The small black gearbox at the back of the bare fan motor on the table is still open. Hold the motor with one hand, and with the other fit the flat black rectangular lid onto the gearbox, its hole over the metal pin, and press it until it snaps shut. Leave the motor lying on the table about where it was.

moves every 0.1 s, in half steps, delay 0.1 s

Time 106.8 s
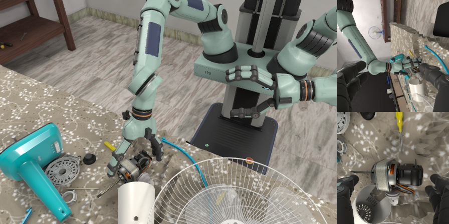C543 R470675381484595474575529560152t500411676i515592676m485588678e493581482 L548625405404523518522597494119t500572677i515430678m485429678e658549440

R513442523499500502500
R518444531493500503500
R521450543488500507500
R526454554484500509500
R531456562482500509500
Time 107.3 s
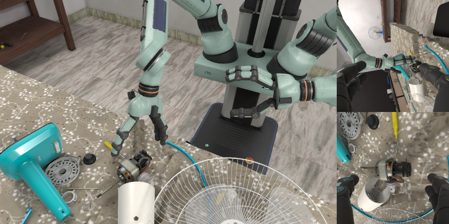C543 R475661389481593468574535558152t500411676i515589678m485588678e495567492 L548625405404523518522597494119t500572677i515430678m485429678e658549440

R533454568480500508500
R529460561481500507500
R524470547487500505500
R513486528493500503500
R506494509
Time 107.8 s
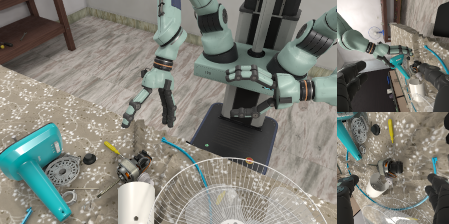C543 R481651403475585454571549551152t500411676i515589678m485588678e501549512 L548625405404523518522597494119t500572677i515430678m485429678e658549440

hold
hold
hold
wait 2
R500502500
hold
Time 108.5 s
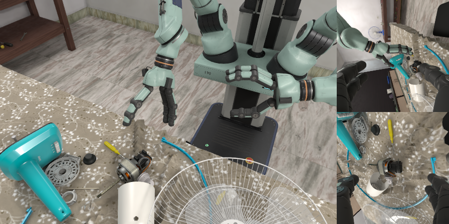C543 R482650404475585453571549551152t500411676i515589678m485588678e501548514 L548625405404523518522597494119t500572677i515430678m485429678e658549440

hold
R497500501
hold
R500500500
hold
hold
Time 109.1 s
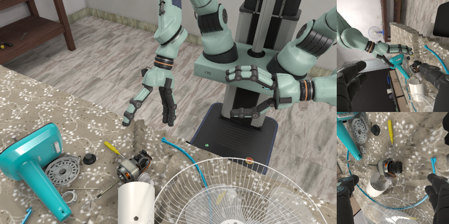C543 R482650404475585453571549551152t500411676i515589678m485588678e501548513 L548625405404523518522597494119t500572677i515430678m485429678e658549440

hold
hold
hold
hold
hold
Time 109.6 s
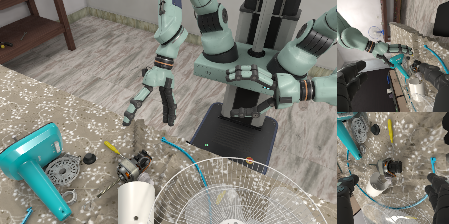C543 R482650404475585453571549551152t500411676i515589678m485588678e501548513 L548625405404523518522597494119t500572677i515430678m485429678e658549440

hold
hold
hold
hold
hold
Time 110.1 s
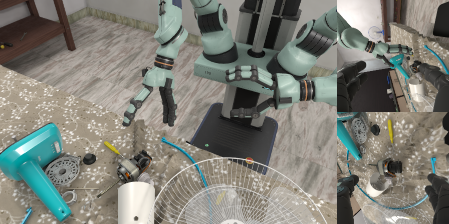C543 R482650404475585453571549551152t500411676i515589678m485588678e501548513 L548625405404523518522597494119t500572677i515430678m485429678e658549440

done
